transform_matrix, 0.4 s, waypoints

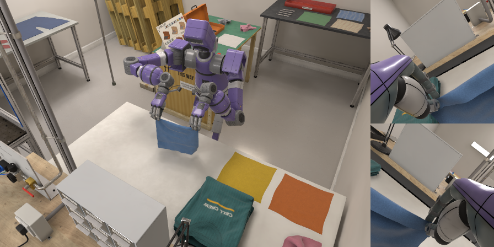R 545 -95 1050, 35 1 -94, 94 2 35, 0, tips 16 42 122, 20 56 124, 4 56 123, -12 54 121. L 539 122 1051, 35 1 -94, -94 -2 -35, 0, tips 16 -43 123, 20 -57 125, 4 -57 124, -13 -53 122. Base. Camera 1565 534 2067, -68 -31 -67, -40 92 -2
right matrix: -0.024 0.938 0.346 0.545 1.000 0.023 0.009 -0.095 0.000 0.346 -0.938 1.050; gripper: 0.000; thumb: 0.016 0.042 0.122; index: 0.020 0.056 0.124; middle: 0.004 0.056 0.123; ring: -0.012 0.054 0.121
left matrix: 0.021 -0.937 0.348 0.539 -1.000 -0.018 0.011 0.122 -0.004 -0.348 -0.937 1.051; gripper: 0.000; thumb: 0.016 -0.043 0.123; index: 0.020 -0.057 0.125; middle: 0.004 -0.057 0.124; ring: -0.013 -0.053 0.122
base: 0.000 0.000 0.000

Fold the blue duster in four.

right matrix: -0.024 0.927 0.374 0.537 1.000 0.021 0.011 -0.095 0.002 0.375 -0.927 1.067; thumb: 0.016 0.047 0.120; index: 0.020 0.052 0.122
left matrix: 0.021 -0.928 0.371 0.532 -1.000 -0.018 0.011 0.122 -0.003 -0.371 -0.929 1.067; thumb: 0.016 -0.051 0.120; index: 0.021 -0.051 0.123; middle: 0.004 -0.055 0.123
